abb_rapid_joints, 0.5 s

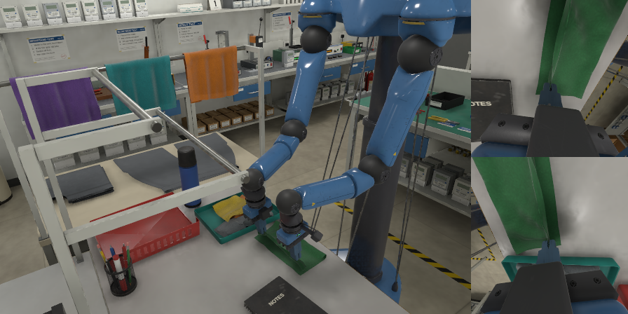R joints -26 24 64 3 -97 -70, 489 -2 48, -16 -2 -99, 98 10 -17, 2. L joints -6 12 81 2 -103 -78, 471 169 49, -17 -2 -99, -98 -11 17, 2. Torso joints 732. Base. Camera 1033 823 834, -43 -78 -45, -86 50 -5
T_ROB_R: MoveAbsJ [-26.1,23.8,63.7,3.1,-96.6,-69.6], vmax, fine, tool0;
T_ROB_R: g_MoveTo 2.3;
T_ROB_L: MoveAbsJ [-5.7,11.9,81.3,2.1,-102.6,-77.8], vmax, fine, tool0;
T_ROB_L: g_MoveTo 1.9;
Set_torso [731.8];
Set_base [0.0,0.0,0.0];

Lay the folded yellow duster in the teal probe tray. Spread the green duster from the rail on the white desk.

T_ROB_R: MoveAbsJ [-25.4,27.4,54.6,3.5,-92.8,-70.8], vmax, fine, tool0;
T_ROB_R: g_MoveTo 0.0;
T_ROB_L: MoveAbsJ [-5.4,14.5,74.6,2.2,-99.9,-78.2], vmax, fine, tool0;
T_ROB_L: g_MoveTo 0.0;
Set_base [0.1,0.0,0.0];
